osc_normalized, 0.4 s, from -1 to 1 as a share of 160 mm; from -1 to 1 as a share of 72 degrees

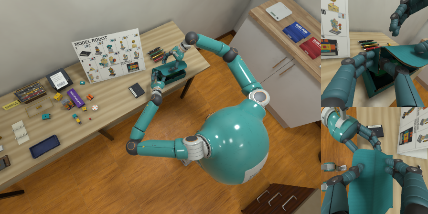R 594 39 965, 9 53 -84, 100 -4 8, 48, tips 0 -33 145, 12 32 146, -12 32 147. L 604 98 903, 76 -59 -28, -56 -81 19, 2, tips 0 10 146, 12 -8 147, -12 -9 147. Base. Camera 135 477 1877, 25 -25 -94, -56 -83 7

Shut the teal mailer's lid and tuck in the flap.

[-0.025, 0.001, 0.002, 0.000, 0.001, -0.035, 0.23, 0.000, 0.000, 0.000, 0.000, 0.000, 0.000, 0.000, 0.000, 0.000, -0.006, -0.001, 0.010, 0.001, 0.004, -0.023, 1.00, 0.000, 0.054, 0.022, 0.000, 0.000, 0.000, 0.000, -0.045, 0.014, 0.000, 0.000, 0.000]
